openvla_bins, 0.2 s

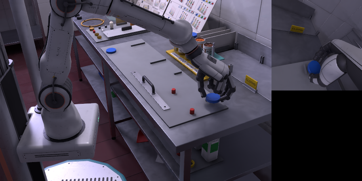R 310 16 1209, 6 85 53, 95 12 -30, 52, tips 21 31 177, 34 103 178, 9 105 178, -14 58 83, -30 58 75. Camera 722, -5 -85 -53

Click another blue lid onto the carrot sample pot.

128 128 128 128 128 128 68 128 130 127 128 126 128 128 127 127 127 129 127 128 128 128
